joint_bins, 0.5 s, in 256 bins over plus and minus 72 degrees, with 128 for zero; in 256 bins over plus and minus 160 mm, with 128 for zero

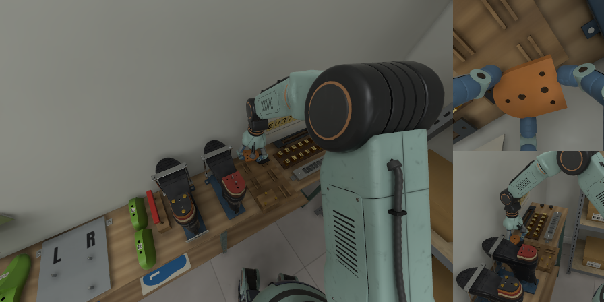R joints -19 34 94 -4 44 -37, 492 178 909, 1 0 -100, 52 86 0, 58, tips 0 -37 147, 32 19 146, -32 18 146. Torso joints 278. Base. Camera 46 221 1519, 59 9 -80, 14 -99 0

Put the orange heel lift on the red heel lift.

126 101 136 129 147 195 78 128 128 128 128 128 128 128 128 128 128 128 128 128
